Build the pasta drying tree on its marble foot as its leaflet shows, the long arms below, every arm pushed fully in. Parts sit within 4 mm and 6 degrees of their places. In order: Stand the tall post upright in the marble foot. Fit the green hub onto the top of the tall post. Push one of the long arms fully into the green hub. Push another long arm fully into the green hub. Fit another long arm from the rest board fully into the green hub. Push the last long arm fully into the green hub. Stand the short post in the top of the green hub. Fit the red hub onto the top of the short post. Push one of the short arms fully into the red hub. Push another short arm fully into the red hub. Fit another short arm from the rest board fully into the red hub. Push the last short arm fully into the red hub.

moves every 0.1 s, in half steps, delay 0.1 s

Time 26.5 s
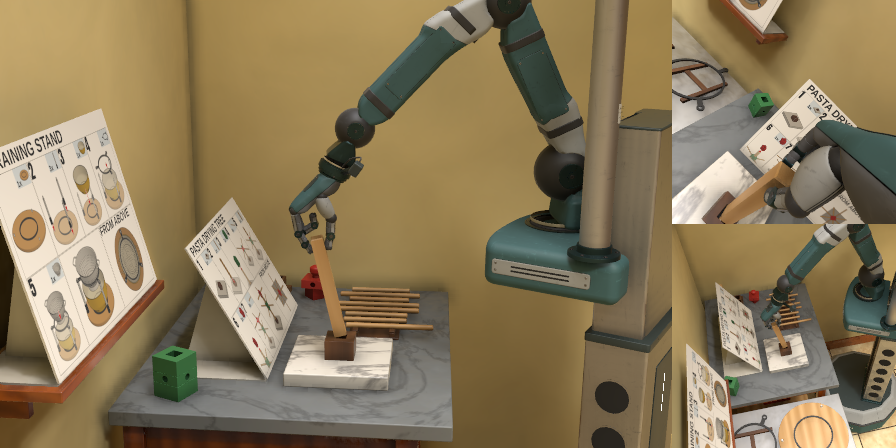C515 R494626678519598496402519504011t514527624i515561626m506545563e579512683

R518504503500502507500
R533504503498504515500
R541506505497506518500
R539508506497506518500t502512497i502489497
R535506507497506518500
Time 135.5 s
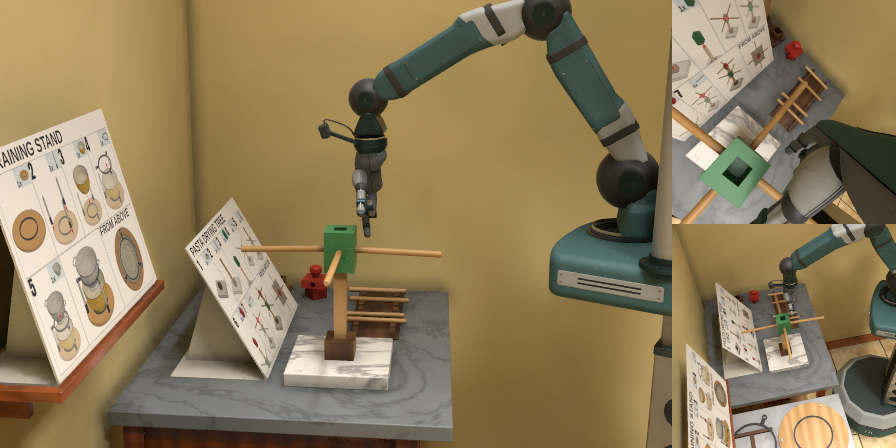C515 R516615684495580440515560578064t516493624i516601625m506543574e596517676

R500474500
hold
R500496500
hold
hold
B503500500
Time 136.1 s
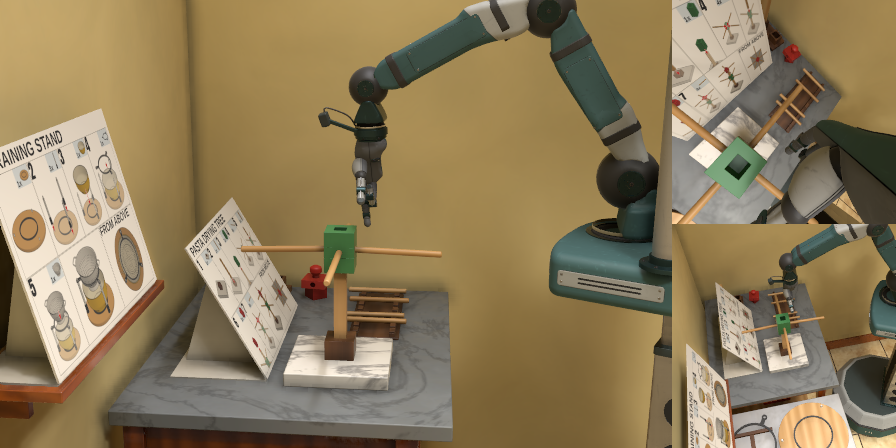C515 R517610684495580440515560578065t516492624i516601625m506543574e598516675

B513500500
B529500500
B543500500
B549500500
B548500500
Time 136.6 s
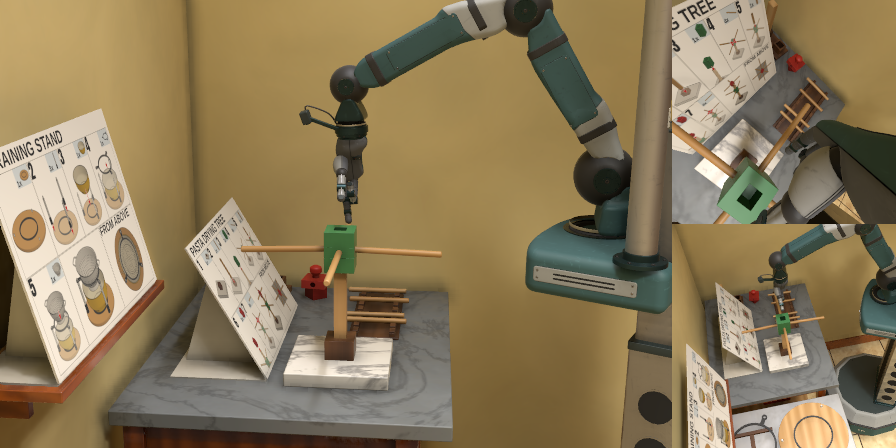C515 R505610692495580440515560578065t516492624i515601625m506543574e589516681

B541500501
B528500501
hold
R505498497500500500500
hold
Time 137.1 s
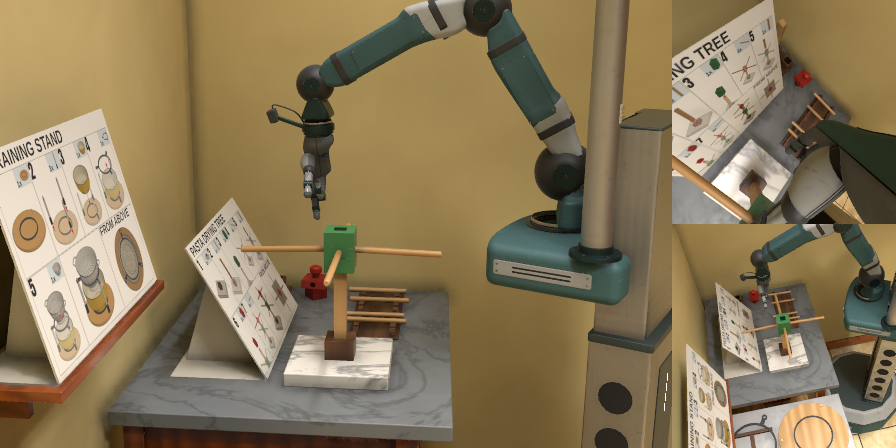C515 R492610699496580440515560578065t516492624i515601625m506543574e574516691

hold
R498502504
hold
hold
hold
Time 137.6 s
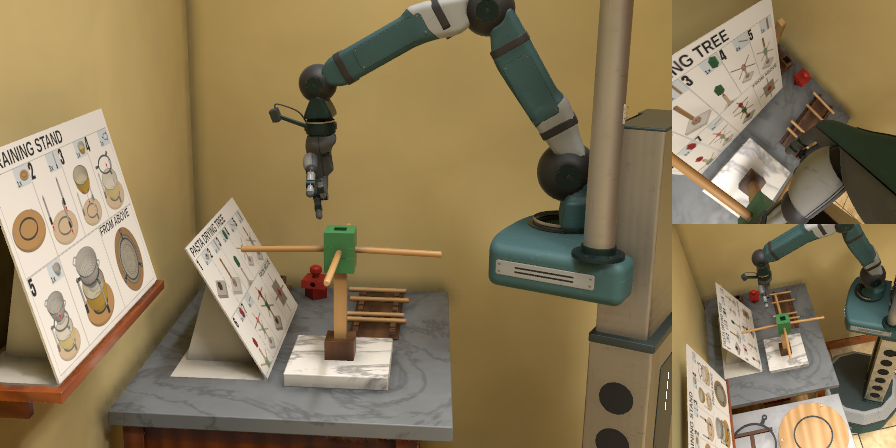C515 R493610699496580440515560578065t516492624i516601625m506543574e574516691

R498502504t500501500i500499500
R493506523501492506500t500513500i500486500
R483512548503484512500t500513500
R473522578504474518500t500512500i500488500
R465530599508466521500t499512500i499487500
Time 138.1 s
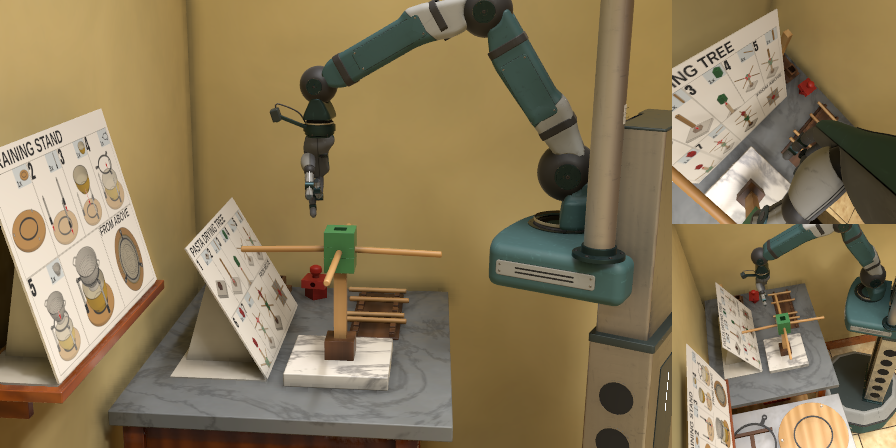C515 R490612707496580440505560580046t516504624i516588625m506543574e573517693

R462530610514460522500t500503500i500497500
R462532613517458524500t500506500i500494500m500500499
R460532614522456524500i500496500m500500501
R460530614525456522500m500500501
R457532613530454519500t500503500
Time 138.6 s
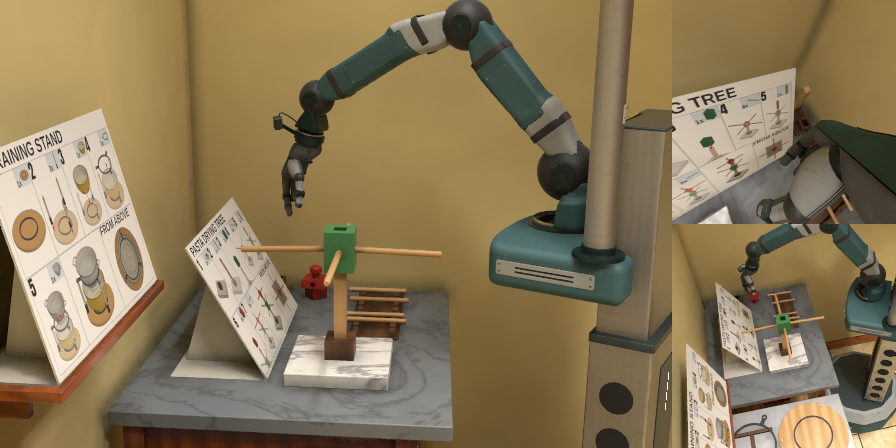C515 R479621737501588452462545581032t515514624i515577625m506543574e566524704

R456532612533452515500t500501500i500498500
R453534607535450511500t500506499i501492499m500500498
R449534600539450509500t500502500i500498500m500501500
R445536590539448506500i500502500
R444534584540450504500m500500501
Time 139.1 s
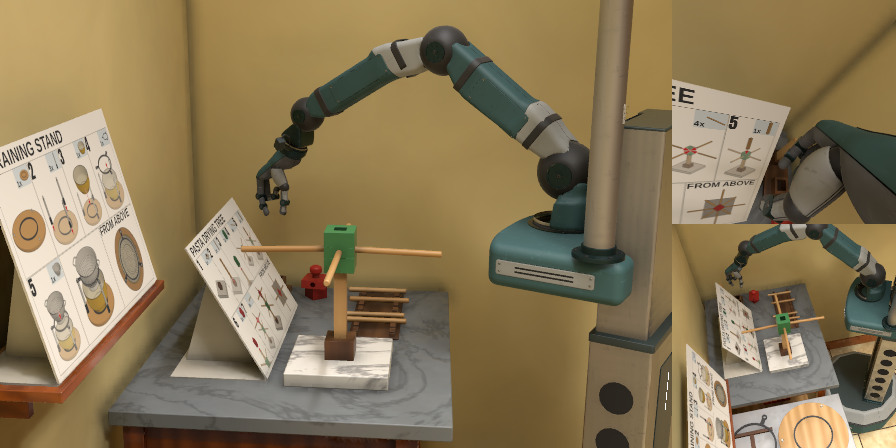C515 R466631766507598483424516563025t515518624i515573625m506544574e557537716

R441536576540450501500
R440536570539452499500
R445532560537456498500
R453528550534462498500
R464520537525472499500
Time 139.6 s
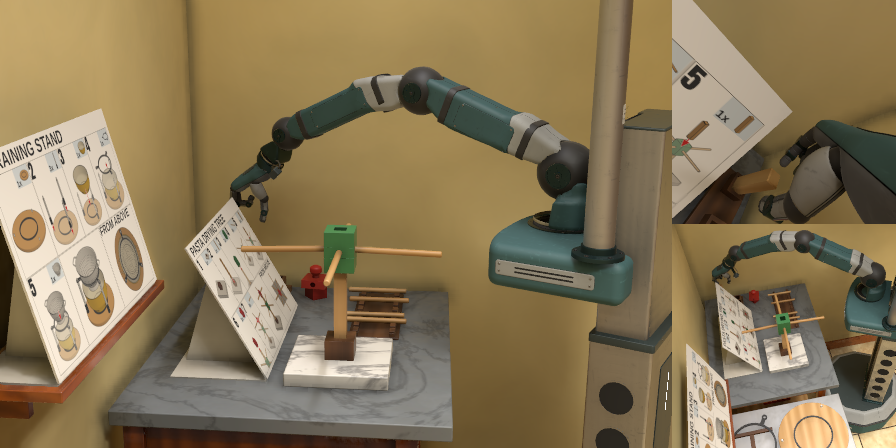C515 R451640786508597521404502527028t515517624i515576625m506543574e547558725

R475514525519482500500
R487506513510490501500
hold
hold
R499518498t500502500
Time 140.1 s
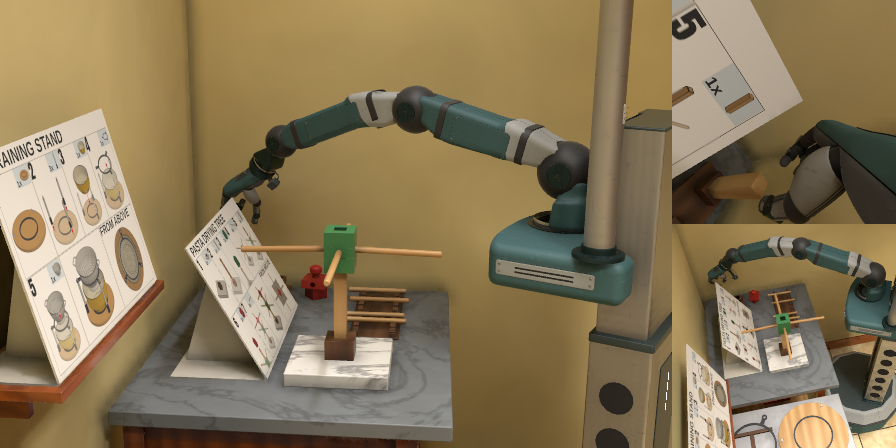C515 R447642791505594533401500516028t515517624i515576625m506543574e545568727

R498534501t500506500i500496500m500500499
R500544504t500501500i500500501m500501500
R503546508501502502500t500505499i500495499m500500499
R503540508t500499500i499500500m500500501
R500528507500502500500i499500500
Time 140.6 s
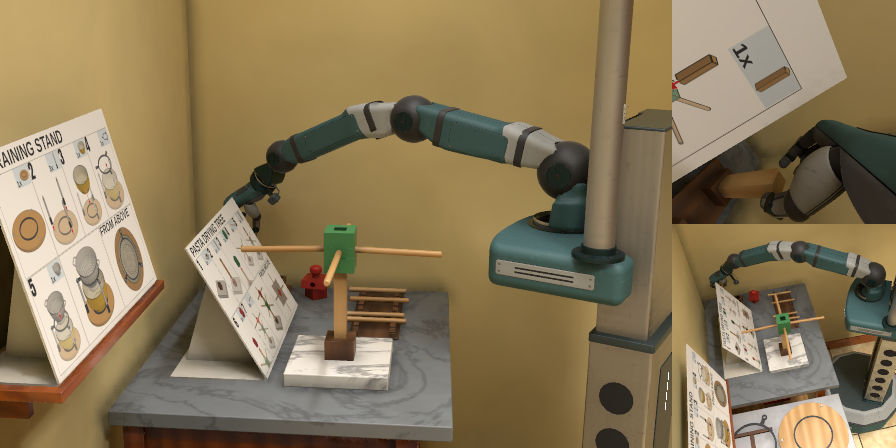C515 R447652792505594533401500516021t515522624i515573625m506544574e544573728

R500514504i500502500
R501506502
hold
hold
Rt500505500i500496500
hold
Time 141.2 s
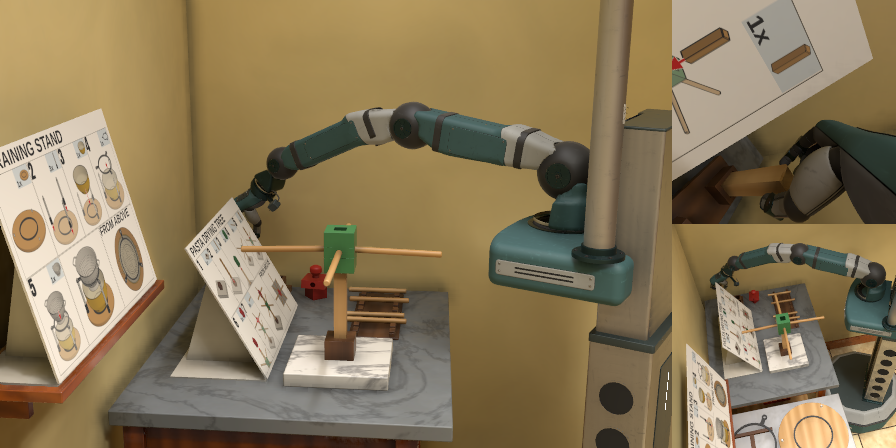C515 R447655793505594533401500517024t515520624i515574625m506544575e543576729

Rt500505500i500496500
Rt500504500i500496500
Rt500504500
Rt500504500i500496500
Rt500504500i500496500
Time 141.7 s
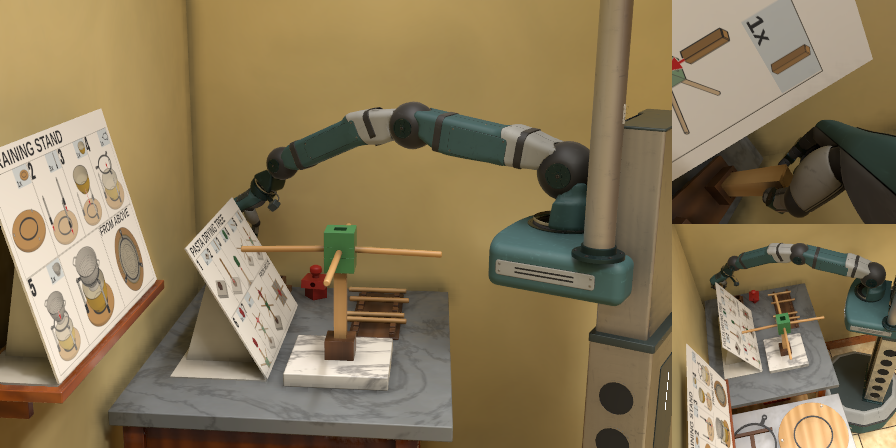C515 R447655793505594533401500517014t515527624i515569625m506544575e543576729

Rt500504500i500496500
Rt500499500i500499500
Rt500503499i500497499m500500499
Rt501507498i501494498m500500497
Rt501511497i501491498
Rm500500497
Rm500500497
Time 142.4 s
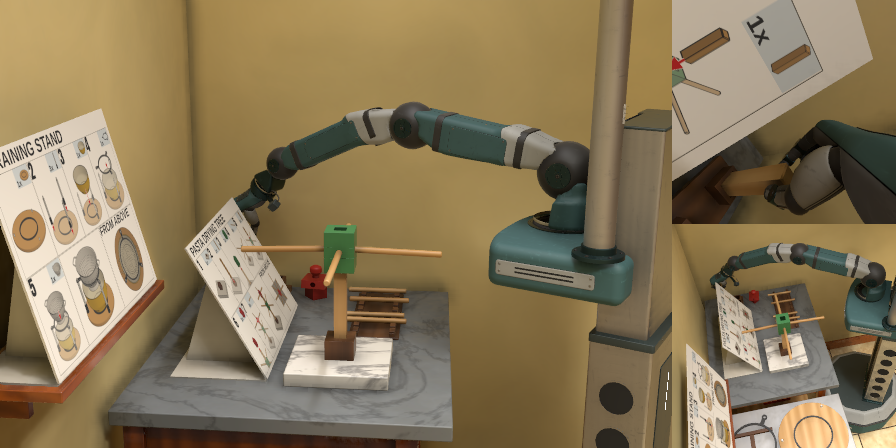C515 R447655793505594533401500517009t516530624i516565625m506544572e543576729

Ri501491498m500500497
Rm500500497
Rm500500497
R500494500
R500472500t500511497i501490497m500500497
R503446501i501489497m500500497
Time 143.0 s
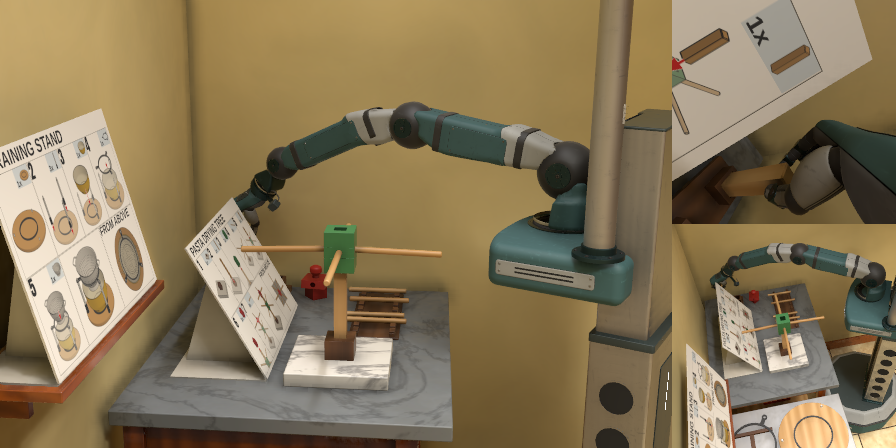C515 R447655793505594533401500517009t516531624i515565625m506544567e543576728

R517426497m500500497
R535416495i502489497m500501498
R560410486502502499500
R577408476
R572414460
